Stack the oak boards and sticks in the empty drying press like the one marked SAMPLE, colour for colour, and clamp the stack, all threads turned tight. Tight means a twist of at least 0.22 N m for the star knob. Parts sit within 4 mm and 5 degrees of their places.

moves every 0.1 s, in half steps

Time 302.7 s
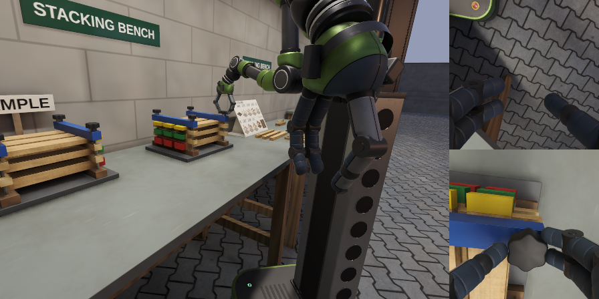C516 R501537558500600500591500459032t500476645i512524647m488526647e561497479 L530524313500600500526500404037t500528645i512474646m488473647e577498392

R502498498500430500500t500497500i500503500m500503500
R502500498500400500500
R502500500500384500500t500503501i500495500m500495500
R502500502500382502500i500495500m500495500
R500498502500394502500t500504500i500495500m500495500
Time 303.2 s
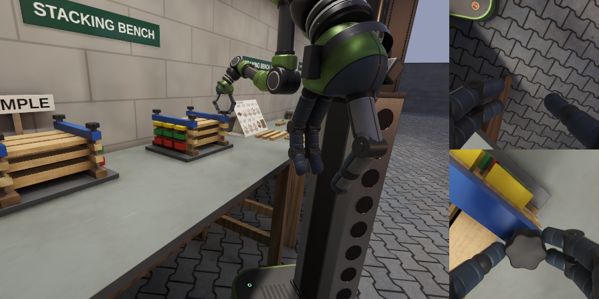C516 R501538558500600500597500525033t500475646i512524647m488526647e556498486 L530524313500600500526500404037t500528645i512474646m488473647e577498392

R502498500500430502500t500500499i500500499m500498500
R502498500500470500500t500509497i500494498m500494498
R502498498498516500500t500516495i500489497m500489497
R502498500498552500500t500517495i500488497m500488497
R502498500500580500500t500517494m500487496
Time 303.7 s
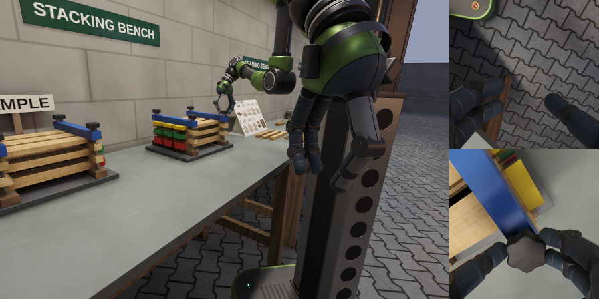C516 R500538558500600500589500546030t500476645i512522646m488525647e554498490 L530524313500600500526500404037t500528645i512474646m488473647e577498392

R504498500500596500500t500518493i500487496m500485495
R504498500500606500500t500520492i500485495m500483494
R502496500500608502500t500521492
R502496498502602502500
R502496498502588502500
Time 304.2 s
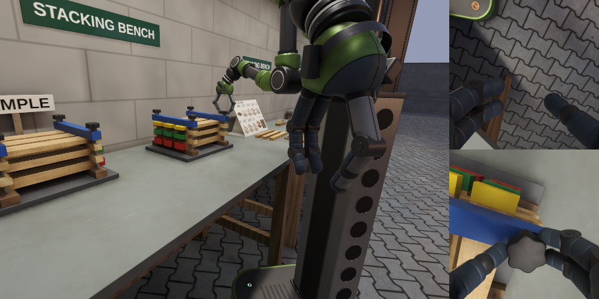C516 R501538558501600499596499473029t500477645i512522646m488525646e560497480 L530524313500600500526500404037t500528645i512474646m488473647e577498392

R500496498502560502500
hold
hold
hold
hold
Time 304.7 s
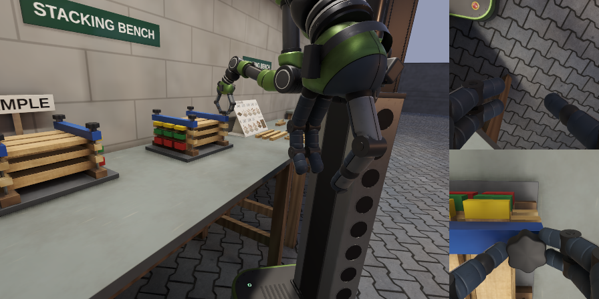C516 R501538558500600500586500450029t500477645i512522646m488525646e562496478 L530524313500600500526500404037t500528645i512474646m488473647e577498392

Rt500515495i500489497m500486496
Rt500505499i500496499m500495499
R500496498500498502500t500499500i500501500m500501500
R500498498500490502500t500498500i500502500m500502500
R500498498500464500500t500497500i500503500m500503500
R500498498500436500500t500497500i500503500m500503500
R500498498500406500500m500502500
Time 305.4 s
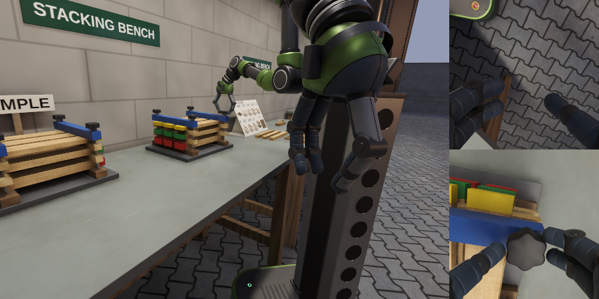C516 R501537558500600500596500472037t500473645i512526646m488529647e561497479 L530524313500600500526500404037t500528645i512474646m488473647e577498392

R500498500500388502500t500504500i500496500m500495500
R500498500500386502500m500495500
R500500502500398502500i500495500m500495500
R502500502500432500500t500499500i500501500m500495500
R502498500500474500500t500507498i500494498m500494498
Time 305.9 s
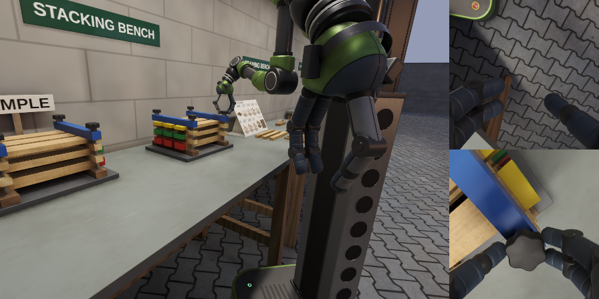C516 R501537558500600500592500539033t500474646i512524647m488525647e555498488 L530524313500600500526500404037t500528645i512474646m488473647e577498392

R502498500498526500500t500516494i500489496m500488496
R500498502498566500500t500523491i500483494m500484494
R502498502500590500500t500519493i500487496m500486495
R502498502500594500500t500519493i500486496m500485495
R502496502502570502500t500520493i500485496m500483495
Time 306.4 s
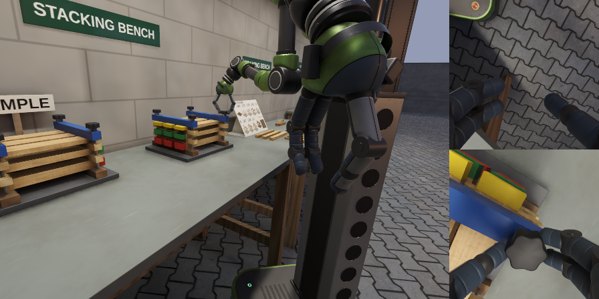C516 R501538558501600499600499492029t500477644i512522646m488524646e558498483 L530524313500600500526500404037t500528645i512474646m488473647e577498392

R502496500502540502500
hold
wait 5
R502496500
hold
hold
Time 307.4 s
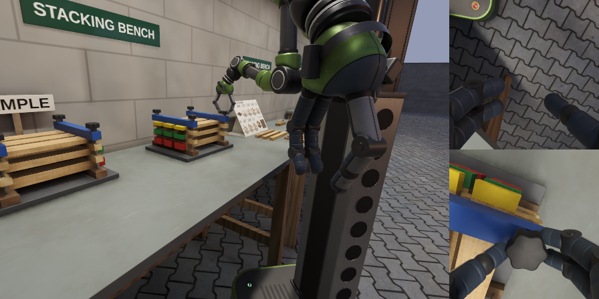C516 R501538558500600500598500482029t500477645i512523646m488524646e560497481 L530524313500600500526500404037t500528645i512474646m488473647e577498392

R502496500500532500500
R502496500500560500500
R502496500500584502500
R502496500500586502500
R502494500500564502500
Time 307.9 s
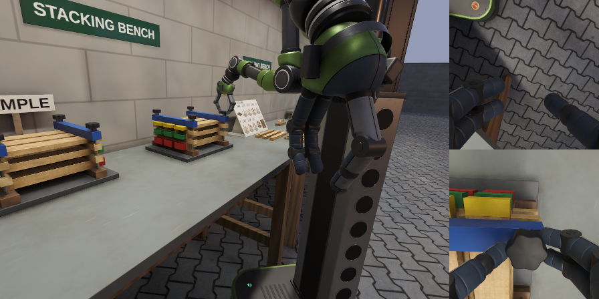C516 R501537558500600500585500447029t500478645i512522646m488524646e563496478 L530524313500600500526500404037t500528645i512474646m488473647e577498392

hold
hold
hold
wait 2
Rt500510497i500492498m500491498
R500496498500500500500t500500499i500499500m500499500
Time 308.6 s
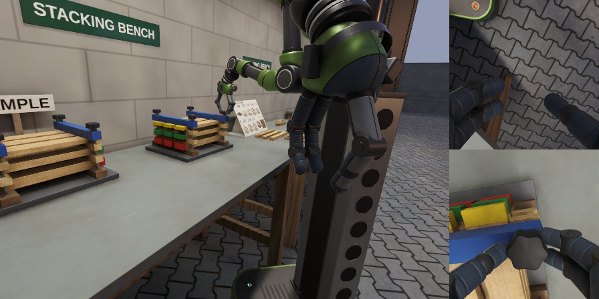C516 R501537558500600500576500435030t500477645i512523647m488526647e564496478 L530524313500600500526500404037t500528645i512474646m488473647e577498392

R500496498500498500500t500499500i500501500m500501500
R500498498500492500500t500498500i500503500m500502500
R500498498500470500500t500497500i500503499m500503499
R502500498500444500500t500497500i500503500m500503500
R502500498500420500500i500502500m500502500
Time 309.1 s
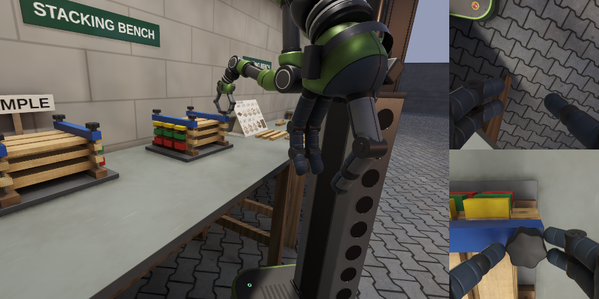C516 R501537558500600500588500452038t500473645i512527647m488529647e563496478 L530524313500600500526500404037t500528645i512474646m488473647e577498392

R502500500500404500500t500498500i500502500
R500498502500394502500t500498501
R500498502500392502500t500503501i500495500m500495500
R500498502500398502500i500495500m500494500
R502500500500412500500t500505500i500495500m500494500
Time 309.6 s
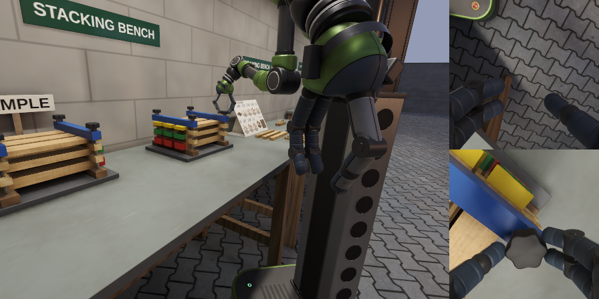C516 R501537558500600501597500524034t500474646i512525647m488526647e556498485 L530524313500600500526500404037t500528645i512474646m488473647e577498392

R502500500498444500500i500499500m500494500
R502498500498480500500t500505498i500496499m500496499
R502498500498528500500t500513496i500491497m500491497
R502498500500566500500t500517494i500487496m500488496
R502498500500590500500t500515495i500490497
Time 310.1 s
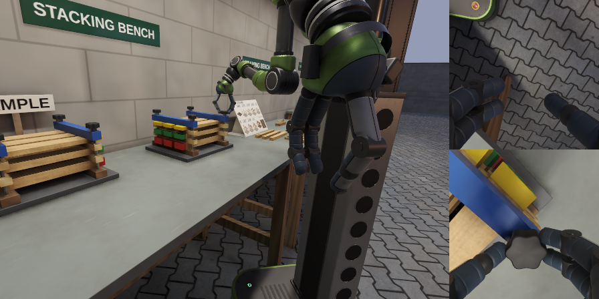C516 R501537558500600500598500519030t500476645i512522646m488525647e556498487 L530524313500600500526500404037t500528645i512474646m488473647e577498392

R502498500500594502500t500517494i500489497m500487496
R502498496500570502500t500518493i500489496m500483494
R502498492500540502500t500519492i500489496m500480493
R502498490t500519493m500478493
R500498488500508500500i500492497
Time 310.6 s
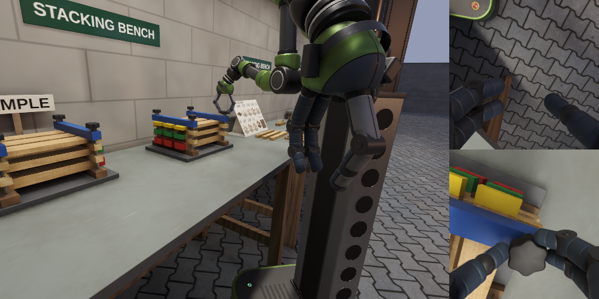C516 R501537560500600500598500483027t500479644i512518645m488527647e559497481 L530524314500600500526500404037t500528645i512474646m488473647e577498392

R500498488
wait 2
Rt500509497i500496499m500488497
Rt500501500i500500501m500499500
Rt500499500i500501500m500501500
Rt500497500i500502499m500502500
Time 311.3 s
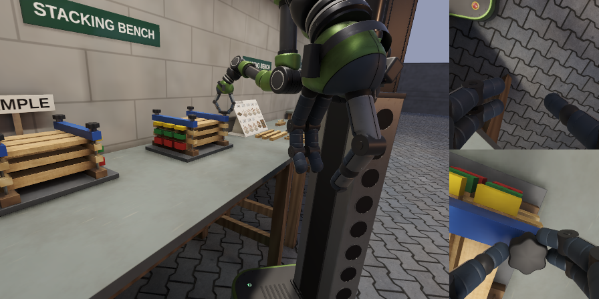C516 R501537559500600500598500481030t500477645i512521646m488528647e559497481 L530524314500600500526500404037t500528645i512474646m488473647e577498392

Rt500497500i500502499m500503500
Rt500494500i500507500m500505500
Rt500493501i500508500m500502500
Ri500508500
Ri500504500
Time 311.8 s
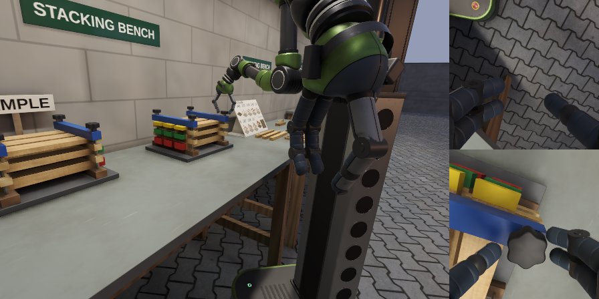C516 R500537558500600500598500481045t500469645i512530646m488532647e560497481 L530524313500600500526500404037t500528645i512474646m488473647e577498392

Rt500499500
R502492502i500499500
R502478500
R500456502500498500500t500498500i500501500m500501499
R496432506500494500500
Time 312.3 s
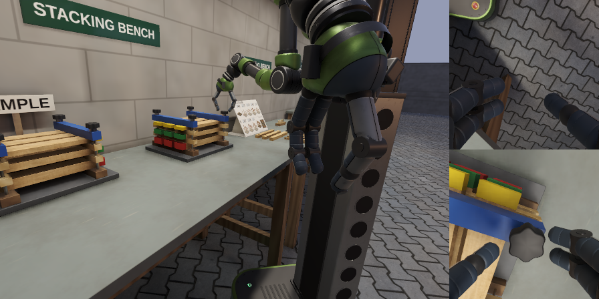C516 R500533558500600500598500481047t500467645i512531646m488532647e559497481 L530524313500600500526500404037t500528645i512474646m488473647e577498392

R480426518500484500500
R459436531500470500500m500501500
R431456551500452500500
R407474570500434500500
R386482584498420500500
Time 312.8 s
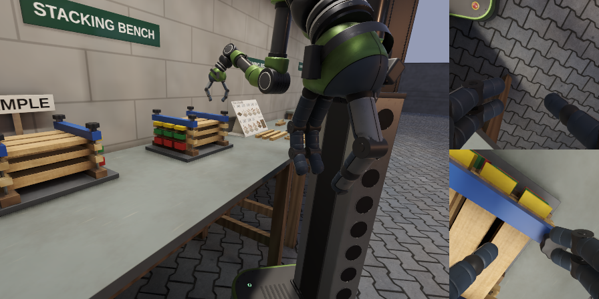C516 R488522567500600501599500511049t500466645i512532646m488533646e550498498 L530524313500600500526500404037t500528645i512474646m488473647e577498392

R378484592498414500500
R374484593502410502500
R376482591508410506500
R384484584512416508500
R396488574514426510500
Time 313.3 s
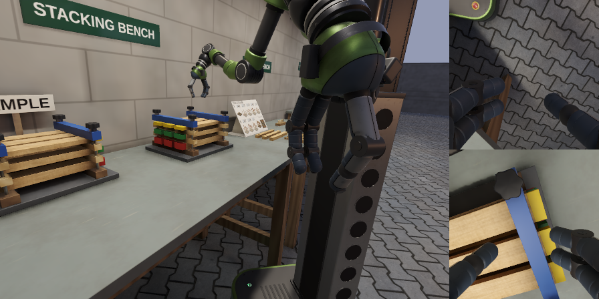C516 R462520586497600503573500568049t500466645i512532646m488533646e528489528 L530524313500600500526500404037t500528645i512474646m488473647e577498392

R419508558508440506500
R441536543496458496500
R465552525490474490500
R486554512
R498540502496496496500
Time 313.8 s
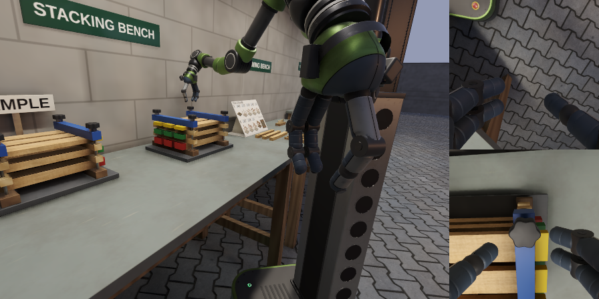C516 R452528594500600500554500584049t500466645i512532646m488533646e515478541 L530524314500600500526500404037t500528645i512474646m488473647e577498392

hold
R502504498500500500500
hold
R502498498
hold
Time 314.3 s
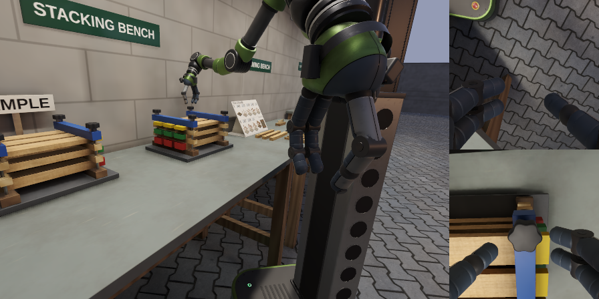C516 R452529594500600500554500584049t500466645i512532646m488533646e515477541 L530524313500600500526500404037t500528645i512474646m488473647e577498392

hold
hold
R504502498500492500500
R504506496500484500500
R504510496502474502500
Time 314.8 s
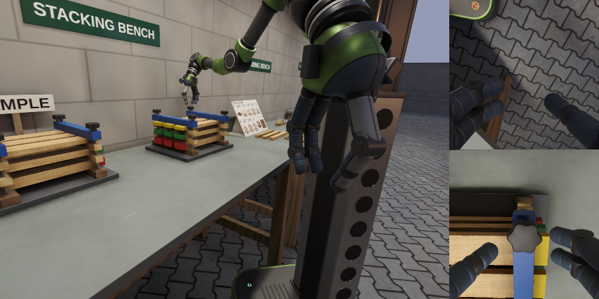C516 R452530594500600500549500587049t500466645i512532646m488533646e515477541 L530524313500600500526500404037t500528645i512474646m488473647e577498392

R502514496504470502500
R502520496502474502500
R502524496500482498500t500504500i500497500m500496500
R504526498498490498500t500505500i500496500m500495500
R502526498t500505500
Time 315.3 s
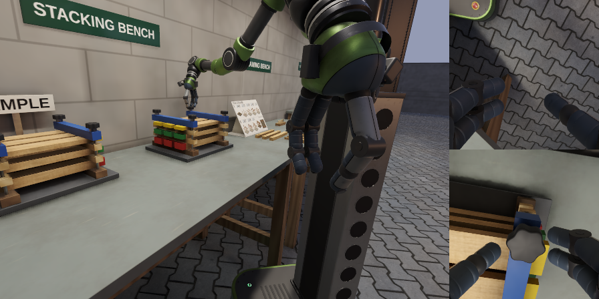C516 R452535593500600500536500593042t500470645i512530646m488529646e513475542 L530524313500600500526500404037t500528645i512474646m488473647e577498392

R502518500500500500500t500505500i500496500m500495500
Rt500505500i500496500m500495500
R504502498500504500500t500505500i500496500m500495500
R504498498500510500500t500505500i500496500m500496500
R502498498500538500500t500499500i500496500m500501500
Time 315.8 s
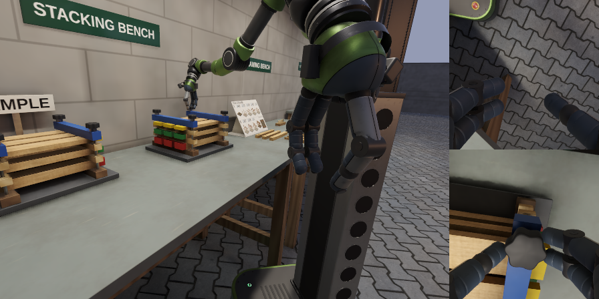C516 R452537593500600500537500593033t500475646i512525646m488525647e513475543 L530524313500600500526500404037t500528645i512474646m488473647e577498392

R502498500500570500500t500499500i500496501m500501500
R502498500500600500500t500508497i500496499m500494498
R502498498500616502500t500518494i500491497m500487496
R502498496500618502500t500524491i500487495m500483495
R504496496500608502500i500486495
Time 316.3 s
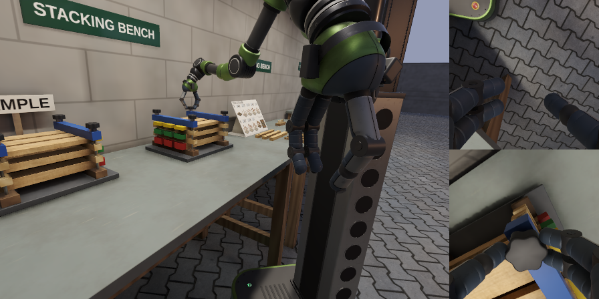C516 R451538594501600500590499543030t500477645i512523646m488524646e520483535 L530524313500600500526500404037t500528645i512474646m488473647e577498392

R504496496500576502500t500521492m500483495
hold
hold
hold
hold
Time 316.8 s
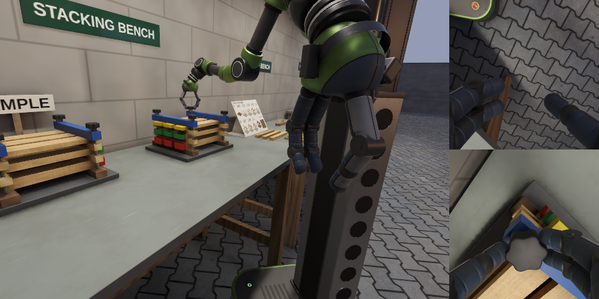C516 R451538594500600500598500520029t500477645i512523646m488524646e523487530 L530524314500600500526500404037t500528645i512474646m488473647e577498392

R504496496500530500500
R504496496500558500500
R504496496500580500500
R502496496500584502500
R502496496502562502500
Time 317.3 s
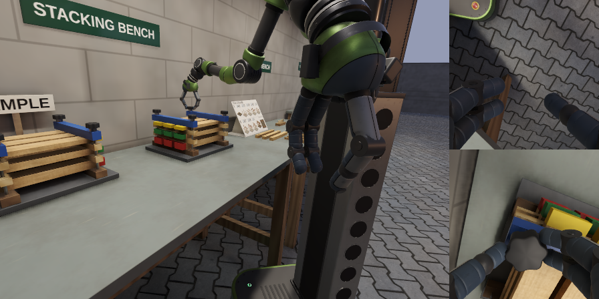C516 R452538594500600500597500477029t500477645i512523646m488524646e525489526 L530524313500600500526500404037t500528645i512474646m488473647e577498392

hold
hold
R502496496500504500500
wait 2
Rt500511497i500493498m500491498
R502496496500498500500t500499500i500499500m500499500
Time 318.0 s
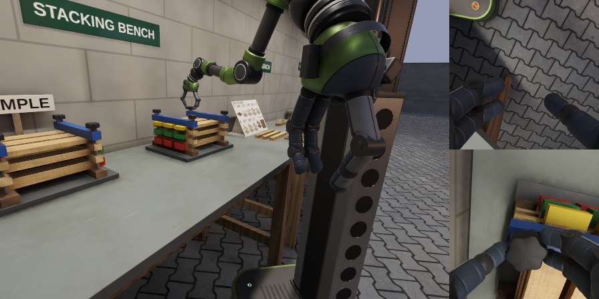C516 R452538594500600500595500468030t500476645i512523646m488524646e526490524 L530524314500600500526500404037t500528645i512474646m488473647e577498392

R502496496500496500500t500499500i500501500m500501500
R502496496500488500500t500498500i500503500m500503500
R500496496500466500500t500498500i500503500m500503500
R502496498500442500500m500503500
R502498498500418500500m500501500
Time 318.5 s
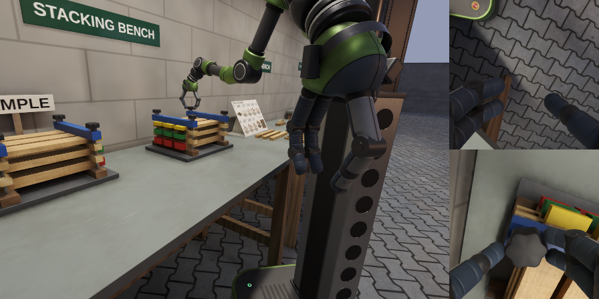C516 R451537593500600500599500484037t500473645i512527646m488528646e525489526 L530524313500600500526500404037t500528645i512474646m488473647e577498392

R502498498500400500500
R502498500500388500500t500498500i500501500
R502498500500382502500i500502500
R502496498500382502500t500498500
R502496496500384502500t500504500i500496500m500496500
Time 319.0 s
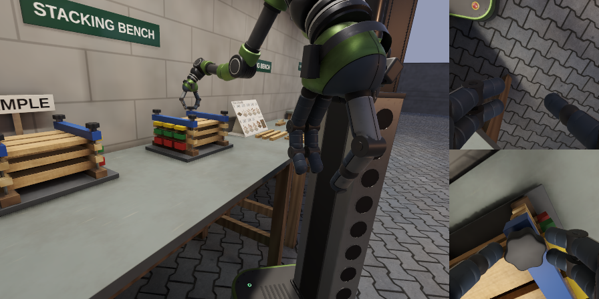C516 R452538594500600501582499558040t500471645i512528646m488528646e519483535 L530524313500600500526500404037t500528645i512474646m488473647e577498392

R502496496498394500500m500495500
R502496496498410500500
R502496498498442500500t500504500i500495500m500495500
R502496498500480500500t500499500i500500501m500500501
R502496498500528500500t500508498i500494499m500494499
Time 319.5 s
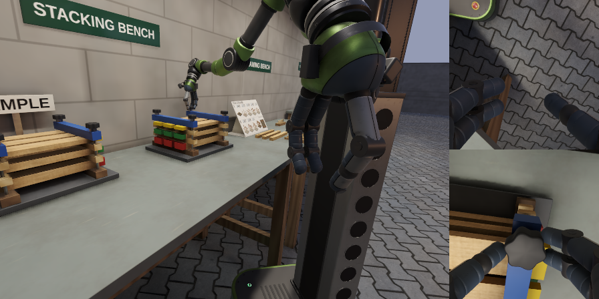C516 R452537593500600500538500592033t500474646i512524647m488524647e513475543 L530524313500600500526500404037t500528645i512474646m488473647e577498392

R502498500500568500500t500516494i500488496m500488496
R502498500500600500500t500522492i500484494m500483494
R502498500500618502500t500520492
R502496500500620502500t500521493i500484495m500483495
R502496500500608502500
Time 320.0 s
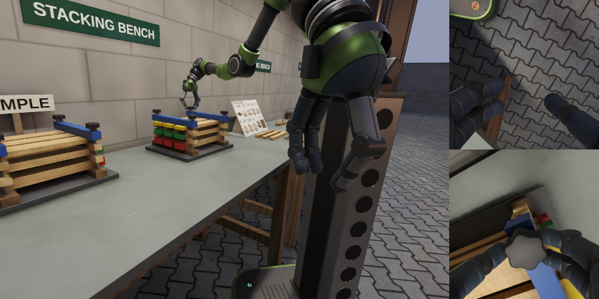C516 R452538593501600500582499557029t500477644i512522646m488523646e520483534 L530524313500600500526500404037t500528645i512474646m488473647e577498392

R502496500500574502500
hold
R502496498
hold
hold
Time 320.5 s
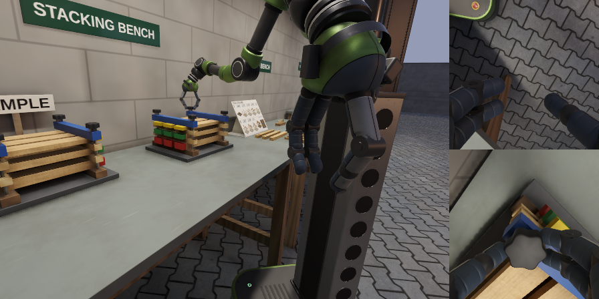C516 R452538594500600500598500520029t500477645i512522646m488523647e523487530 L530524313500600500526500404037t500528645i512474646m488473647e577498392

hold
R502496500500532500500
R502496500500560500500
R502496500500582500500
R502496500502584502500
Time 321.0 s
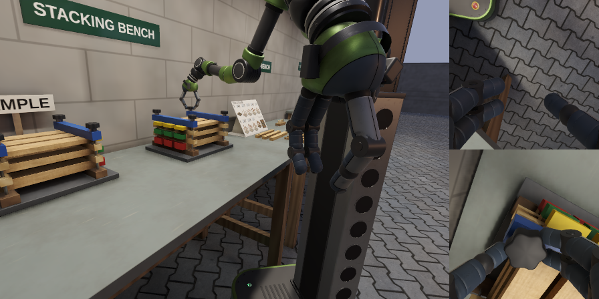C516 R452538594501600500600499495029t500477645i512523646m488523647e524488527 L530524313500600500526500404037t500528645i512474646m488473647e577498392

R502496500502562502500
hold
hold
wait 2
Rt500515495i500488496m500487496
R504496498500500500500t500505499i500496499m500495499
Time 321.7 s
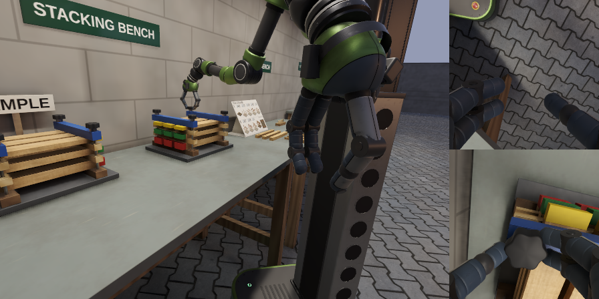C516 R452538594500600500595500469029t500477645i512523646m488523647e526490524 L530524313500600500526500404037t500528645i512474646m488473647e577498392

R504496498500498500500t500499500i500501500m500501500
R502496498500492500500t500498500i500502500m500502500
R502498498500468500500t500497500i500503500m500503500
R502498498500442500500t500497500i500504500m500504500
R504498498500414500500t500497500
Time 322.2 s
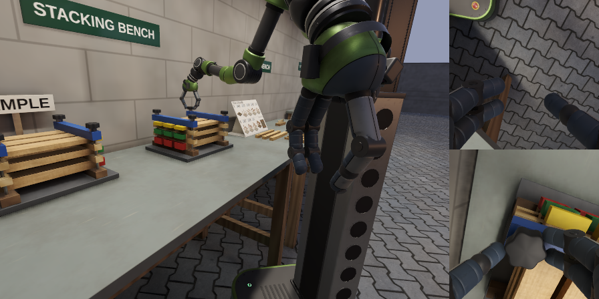C516 R452537594500600500599500484036t500473645i512526647m488527647e525489526 L530524313500600500526500404037t500528645i512474646m488473647e577498392

R502498498500400500500t500504500i500495500m500494500
R502498498500398502500i500495500m500494500
R502498498498410502500i500495500m500494500
R502498498498440502500t500499500i500495500m500499500
R502496498500478500500t500508498i500494498m500493498
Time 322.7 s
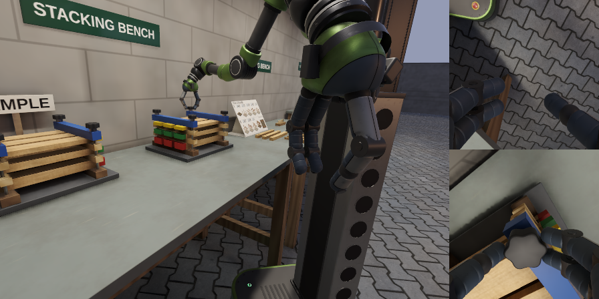C516 R452537593500600500588500547033t500474646i512524647m488524647e521484534 L530524313500600500526500404037t500528645i512474646m488473647e577498392

R502496500500526500500t500516495i500487496m500487496
R502498498500566500500t500523491i500483494m500482494
R502496500500590500500t500520493i500486495m500484495
R502496498500596502500t500520492i500486495m500483494
R502496498500570502500i500485495m500482494
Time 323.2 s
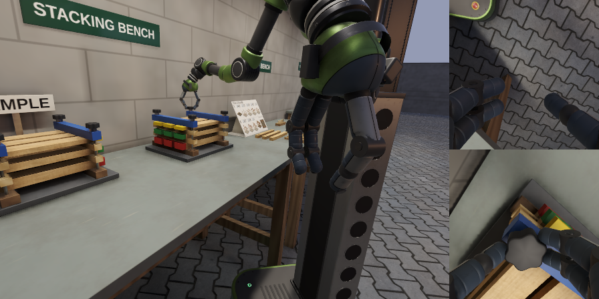C516 R452538594501600500600499509029t500476645i512522646m488523647e524487529 L530524313500600500526500404037t500528645i512474646m488473647e577498392

R502496498500540502500t500520493
hold
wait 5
R502494496
hold
hold
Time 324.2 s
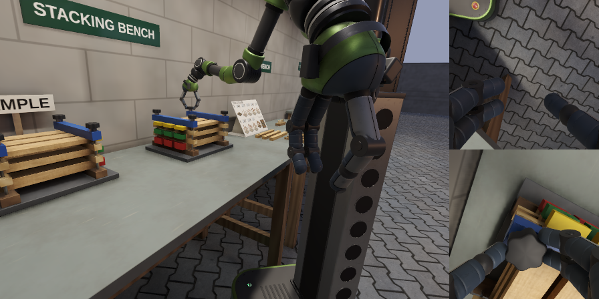C516 R452538594500600500600500493029t500476645i512522646m488523647e525489527 L530524314500600500526500404037t500528645i512474646m488473647e577498392

hold
Rt500510497i500492498m500490497
Rt500501500i500499500m500499500
Rt500499500i500501500m500501500
Rt500498500i500503500m500503500
Rt500497500i500503500m500503500
Rt500494500i500507500m500507500
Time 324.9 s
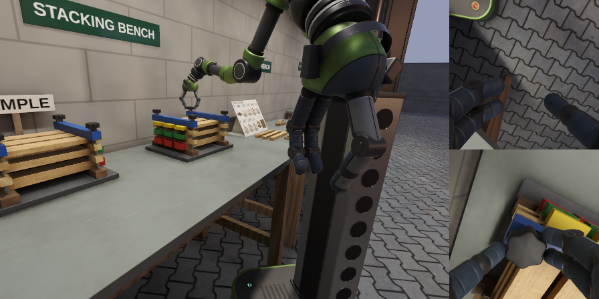C516 R452537593500600500600500492035t500473645i512525647m488526647e525489526 L530524313500600500526500404037t500528645i512474646m488473647e577498392

Ri500507499m500505499
Ri500504499
Ri500501500
hold
R504492498
R504478498
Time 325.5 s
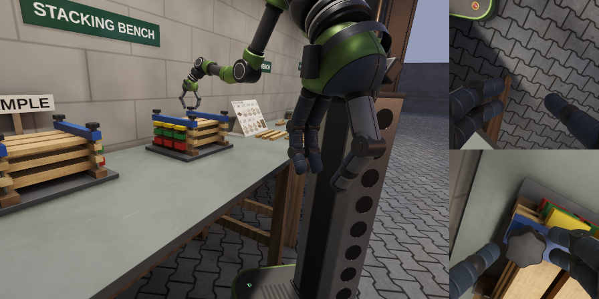C516 R452537593500600500600500492045t500468645i512531647m488531646e525489526 L530524313500600500526500404037t500528645i512474646m488473647e577498392

R504454496t500491500i500509500m500509500
R506426494t500483500i500517500m500517500
R520404480
R543392459500498500500
R571400433500494500500
